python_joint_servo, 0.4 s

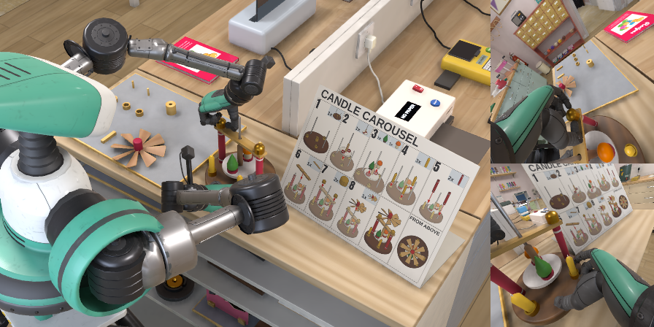R joints 90 7 -124 102 -159 85 8, 490 58 29, 59 48 -65, 64 -77 1, 51, tips 23 3 125, 20 93 126, 6 44 72, -10 41 63, -22 39 57. L joints 106 15 -117 66 96 -108 156, 534 165 140, 0 0 -100, 35 -94 0, 16, tips 17 -25 106, 17 -68 107, 7 -44 74, -10 -41 66, -21 -39 60. Torso joints 303. Base. Camera -289 -935 1277, 47 57 -68, 77 -64 -1
right.servo_j([1.567, 0.127, -2.172, 1.782, -2.783, 1.480, 0.133])
right.gripper.move(0.051)
right.move_thumb(0.023, 0.003, 0.125)
right.move_index(0.020, 0.093, 0.126)
right.move_middle(0.006, 0.044, 0.072)
right.move_ring(-0.010, 0.041, 0.063)
right.move_little(-0.022, 0.039, 0.057)
left.servo_j([1.857, 0.258, -2.040, 1.157, 1.682, -1.885, 2.721])
left.gripper.move(0.016)
left.move_thumb(0.017, -0.025, 0.106)
left.move_index(0.017, -0.068, 0.107)
left.move_middle(0.007, -0.044, 0.074)
left.move_ring(-0.010, -0.041, 0.066)
left.move_little(-0.021, -0.039, 0.060)
torso.move(0.303)
base.move(0.000, 0.000, 0.000)

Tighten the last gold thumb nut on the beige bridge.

right.servo_j([1.549, 0.122, -2.179, 1.759, -2.774, 1.455, 0.128])
right.gripper.move(0.036)
right.move_thumb(0.015, 0.005, 0.125)
right.move_index(0.015, 0.089, 0.126)
right.move_middle(0.006, 0.044, 0.071)
right.move_little(-0.021, 0.039, 0.057)
left.servo_j([1.903, 0.326, -2.066, 1.341, 1.554, -1.775, 2.522])
left.gripper.move(0.000)
left.move_thumb(0.018, -0.032, 0.104)
left.move_index(0.018, -0.061, 0.105)
left.move_middle(0.007, -0.044, 0.071)
left.move_ring(-0.010, -0.041, 0.063)
left.move_little(-0.021, -0.039, 0.058)
torso.move(0.305)
